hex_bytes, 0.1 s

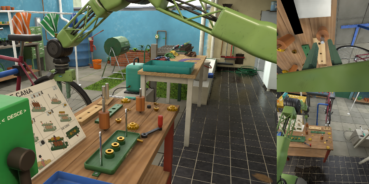R -357 368 1118, 1 100 0, -99 1 16, 30. Base. Camera 524, 0 29 96, 100 0 0

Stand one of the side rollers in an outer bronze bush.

80480188E800800800B5D800800800
